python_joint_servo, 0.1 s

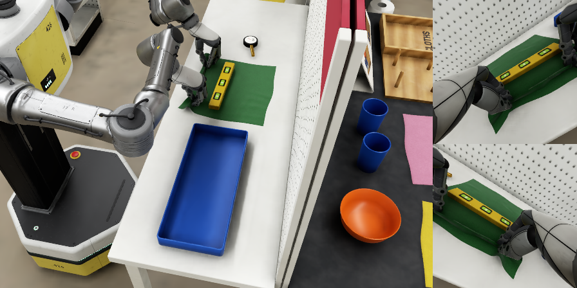R joints 81 22 -69 104 -135 94 -83, 538 112 17, 3 10 -99, 100 -4 3, 0, tips 17 40 135, 25 54 136, 6 53 135, -11 51 132. L joints 53 87 -73 139 36 -55 84, 540 294 17, 2 -10 -99, -100 4 -3, 0, tips 17 -40 135, 26 -54 136, 7 -54 136, -11 -52 132. Torso joints 572. Base. Camera 812 -878 988, -13 63 -76, 98 20 0
right.servo_j([1.416, 0.385, -1.199, 1.807, -2.361, 1.640, -1.451])
right.gripper.move(0.000)
right.move_thumb(0.017, 0.040, 0.135)
right.move_index(0.025, 0.054, 0.136)
right.move_middle(0.006, 0.053, 0.135)
right.move_ring(-0.011, 0.051, 0.132)
left.servo_j([0.932, 1.525, -1.271, 2.421, 0.626, -0.956, 1.469])
left.gripper.move(0.000)
left.move_thumb(0.017, -0.040, 0.135)
left.move_index(0.026, -0.054, 0.136)
left.move_middle(0.007, -0.054, 0.136)
left.move_ring(-0.011, -0.052, 0.132)
torso.move(0.572)
base.move(0.000, 0.000, 0.000)

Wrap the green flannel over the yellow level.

right.servo_j([1.411, 0.383, -1.204, 1.805, -2.364, 1.636, -1.449])
right.move_thumb(0.020, 0.065, 0.125)
right.move_index(0.021, 0.041, 0.130)
right.move_middle(0.006, 0.049, 0.132)
left.servo_j([0.924, 1.522, -1.274, 2.417, 0.619, -0.952, 1.472])
left.move_thumb(0.019, -0.058, 0.129)
left.move_index(0.023, -0.044, 0.132)
left.move_middle(0.006, -0.049, 0.134)
